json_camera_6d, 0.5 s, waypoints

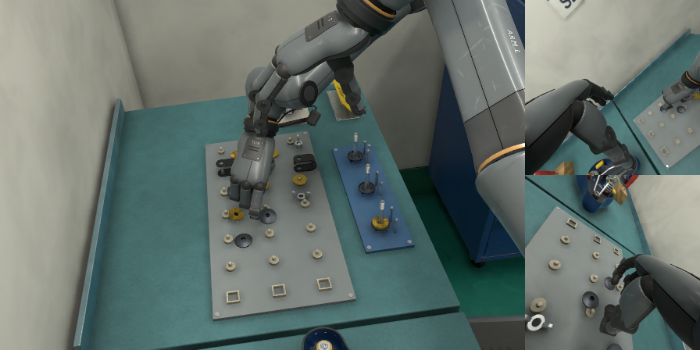R -13 55 1011, -6 74 67, -30 63 -72, 22, tips 17 20 107, 26 73 109, 6 44 75, -13 40 67. L 59 -82 665, 8 74 66, 100 -6 -7, 96, tips 17 13 122, 29 -106 123, 6 -107 125, -18 -107 121. Camera 753, -8 -74 -66
{"right": {"position": [-0.013, 0.055, 1.011], "rotation": [0.953, 0.242, -0.181, -0.296, 0.627, -0.720], "gripper": 0.022, "thumb": [0.017, 0.020, 0.107], "index": [0.026, 0.073, 0.109], "middle": [0.006, 0.044, 0.075], "ring": [-0.013, 0.040, 0.067]}, "left": {"position": [0.059, -0.082, 0.665], "rotation": [0.012, -0.666, 0.746, 0.996, -0.055, -0.065], "gripper": 0.096, "thumb": [0.017, 0.013, 0.122], "index": [0.029, -0.106, 0.123], "middle": [0.006, -0.107, 0.125], "ring": [-0.018, -0.107, 0.121]}}

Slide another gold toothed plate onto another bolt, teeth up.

{"right": {"position": [-0.086, 0.051, 1.031], "rotation": [0.927, 0.333, -0.173, -0.349, 0.596, -0.723], "gripper": 0.022, "thumb": [0.018, 0.020, 0.107], "index": [0.027, 0.073, 0.109], "middle": [0.006, 0.043, 0.075], "ring": [-0.013, 0.040, 0.066]}, "left": {"position": [0.059, -0.082, 0.665], "rotation": [0.012, -0.666, 0.745, 0.996, -0.055, -0.066], "gripper": 0.096, "thumb": [0.017, 0.013, 0.122], "index": [0.029, -0.106, 0.123], "middle": [0.006, -0.107, 0.125], "ring": [-0.018, -0.107, 0.121]}}
